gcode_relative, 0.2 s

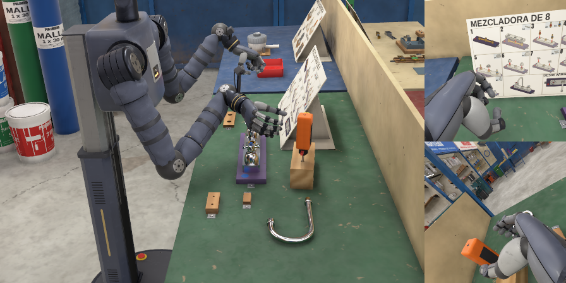R 526 -138 209, 96 -17 -22, -18 -98 0, 71, tips 15 4 124, 21 90 126, 4 91 125, -13 92 122, -27 89 109. L 428 389 173, 15 -48 -86, -95 -31 0, 11, tips 18 -29 106, 17 -66 108, 6 -43 74, -10 -40 66, -21 -39 59. Base. Camera 498 -1589 838, -11 89 -43, 99 10 -6

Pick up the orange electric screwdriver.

T1 G91 G1 X12.1 Y-0.2 Z-8.3 A0.0 B0.0 C-0.7 S65.7
T1 M100 (thumb) 0.1 1.7 0.0
T1 M100 (index) -0.1 -0.7 0.1
T1 M100 (ring) 0.0 -1.8 0.0
T2 G91 G1 X0.0 Y0.0 Z0.0 A0.0 B0.0 C0.0 S10.9
